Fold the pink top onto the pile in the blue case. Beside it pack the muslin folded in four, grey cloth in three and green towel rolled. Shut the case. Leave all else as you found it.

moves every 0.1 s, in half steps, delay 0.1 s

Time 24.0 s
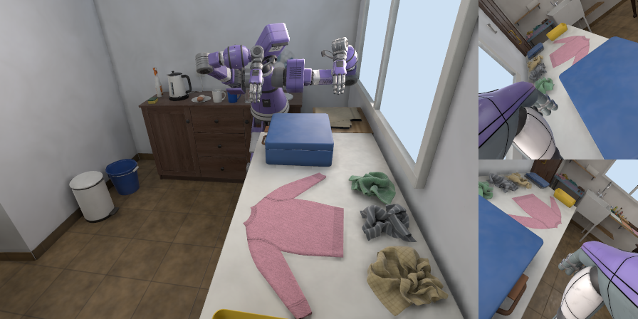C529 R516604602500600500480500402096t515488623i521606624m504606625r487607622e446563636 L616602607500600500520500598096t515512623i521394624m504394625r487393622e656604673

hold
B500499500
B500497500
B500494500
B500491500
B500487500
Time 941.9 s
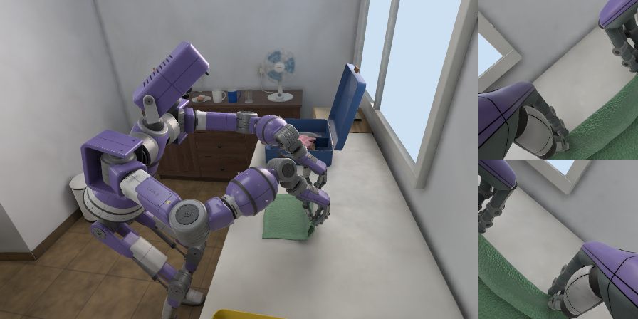C529 R549650418502600499600498495000t515538624i521552626m504551626r487547622e460614380 L558650458502600500407502537000t516464625i521449626m506449625r487453622e499611534

R518510495503500509500 L518510495501500511500
R516510497502500507500 L516510497501500509500
R514512496502500507500 L514512496502500507500
R513512498502500507500 L513512498502500507500
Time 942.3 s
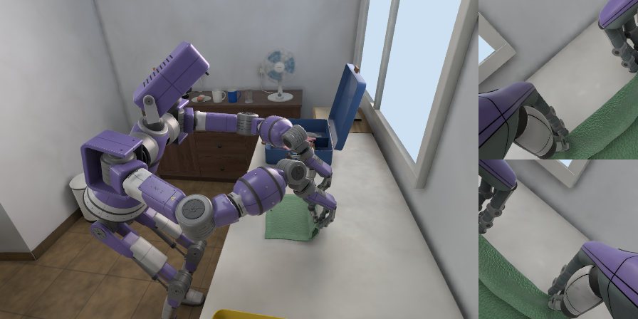C529 R553653417495600501600505495000t515538624i521552626m504551626r487547622e464614384 L561653457494600501407494537000t516464625i521449626m506449625r487453622e499611528

R511510497500500506500 L511510497
R507506498 L507506498501498503500
L503502499
hold
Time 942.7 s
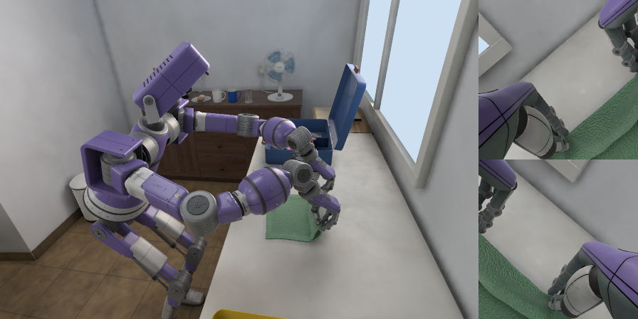C529 R554654417492600501600508495000t515538624i521552626m504551626r487547622e466613387 L563654456492600502407492536000t516464625i521449626m506449625r487453622e500611525

hold
R496502501497502489500e486502479 L495498503497502489500
R489502503495502475500 L488498505495502475500
R482500503495500469500 L482498505493500469500
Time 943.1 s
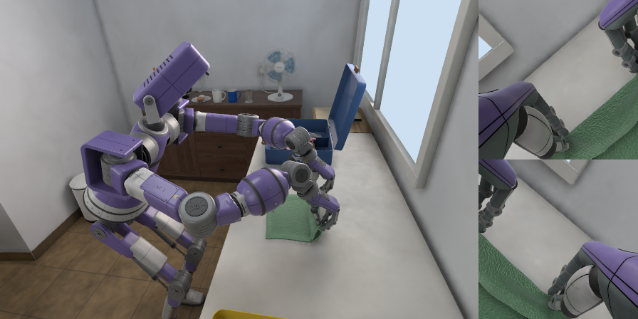C529 R554654417500600499600499494000t515538624i521552626m504551626r487547622e463614383 L562654457500600500407500537000t516464625i521449626m506449625r487453622e499612530

R482498505495500469500 L482498503491500468500
R482500503493500469500 L482500503491500468500e488516545
R484500505493500469500 L482502503493500469500
R482502503493500469500 L482504503495500469500
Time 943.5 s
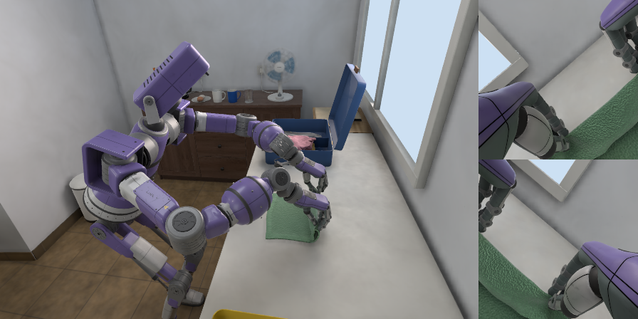C529 R551654418523597495597477495000t515538624i521553626m504551626r487547622e455619376 L560654457524597495410524536000t516464625i521448626m506449626r487453622e497616539

R482506503492500470500 L482506503494500471500
R482508503494500471500 L484506505494500473500
R484506505494500471500 L482506505492500472500
R482506503494500473500 L484506505494500473500
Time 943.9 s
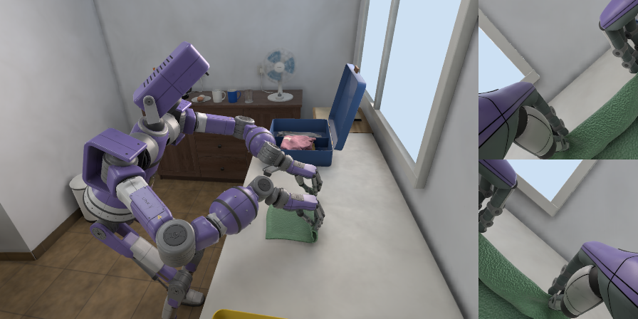C529 R548655418543590491590456497000t515538624i521553626m504551626r487547622e449626373 L557654458543590490417543535000t516463625i521448626m506448626r487453622e493623544

R484506505493500475500 L484508503494500473500
R491504503497500484500 L491504501497500482500
R497502501
R501500498
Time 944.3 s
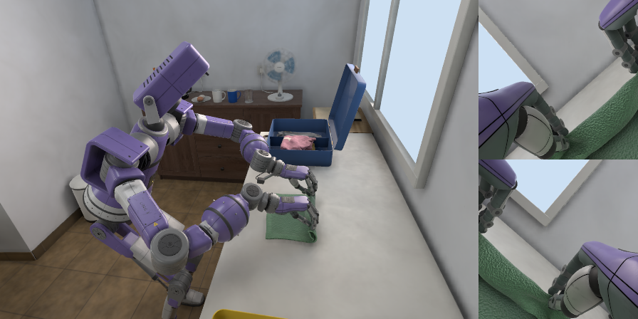C529 R546655419554583489584446498000t515538624i521553626m504551626r487547622e445630372 L555655458554583488423555534000t516463625i522448626m506448626r487453622e491627546

R501502498500500500500
hold
hold
R500504500497500495500e498500499 L500504500497500495500
